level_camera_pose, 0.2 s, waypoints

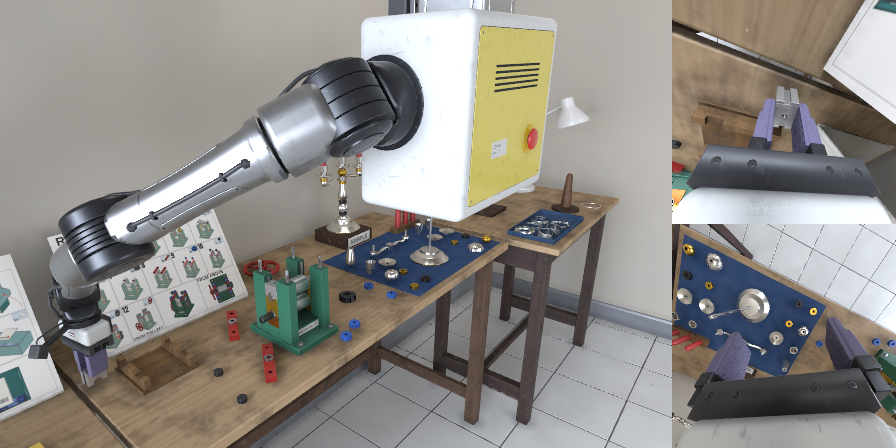R 238 305 1312, 37 93 -5, -12 0 -99, 94. L -511 577 824, 0 100 0, -85 0 52, 24. Base. Camera 625, -1 32 95, 100 2 0
R560576578537593495488500401094 L372644456500600500415500552024 B500500500

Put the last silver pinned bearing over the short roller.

R559576578 L384629462500600500430500571000
